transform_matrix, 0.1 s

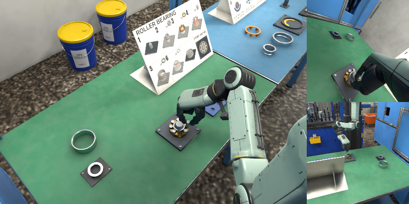R 437 -161 90, 0 -1 -100, 87 49 -1, 1, tips 20 41 148, 22 70 150, 8 54 77, -13 50 69. Camera 108 288 818, 50 -43 -76, -64 -77 1
matrix: -0.494 0.870 -0.003 0.437 0.870 0.494 -0.010 -0.161 -0.007 -0.008 -1.000 0.090; gripper: 0.001; thumb: 0.020 0.041 0.148; index: 0.022 0.070 0.150; middle: 0.008 0.054 0.077; ring: -0.013 0.050 0.069

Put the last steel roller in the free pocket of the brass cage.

matrix: -0.534 0.845 0.000 0.438 0.845 0.534 -0.001 -0.136 -0.001 0.000 -1.000 0.085; gripper: 0.000; thumb: 0.021 0.050 0.145; index: 0.023 0.061 0.147; middle: 0.008 0.053 0.077; ring: -0.014 0.050 0.068
